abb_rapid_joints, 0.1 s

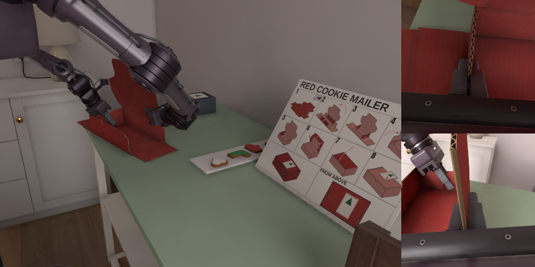R joints 39 35 -73 62 -18 50 22, 528 -37 109, 18 98 -12, 97 -16 16, 2. L joints 47 49 -92 95 -16 -40 95, 515 174 23, 55 -9 -83, -16 -99 0, 2. Torso joints 790. Base. Camera -273 -909 475, 73 57 -37, 62 -79 0
T_ROB_R: MoveAbsJ [38.8,35.0,-73.1,62.4,-18.4,50.0,22.5], vmax, fine, tool0;
T_ROB_R: g_MoveTo 2.4;
T_ROB_L: MoveAbsJ [47.5,48.7,-91.6,95.1,-16.2,-39.8,95.4], vmax, fine, tool0;
T_ROB_L: g_MoveTo 2.4;
Set_torso [790.2];
Set_base [0.0,0.0,0.0];

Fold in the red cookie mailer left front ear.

T_ROB_R: MoveAbsJ [40.3,33.5,-72.6,59.5,-22.7,51.5,27.9], vmax, fine, tool0;
T_ROB_R: g_MoveTo 0.5;
T_ROB_L: MoveAbsJ [47.3,48.5,-91.8,94.9,-15.6,-40.1,95.3], vmax, fine, tool0;
T_ROB_L: g_MoveTo 0.0;
Set_base [-0.1,0.1,0.0];
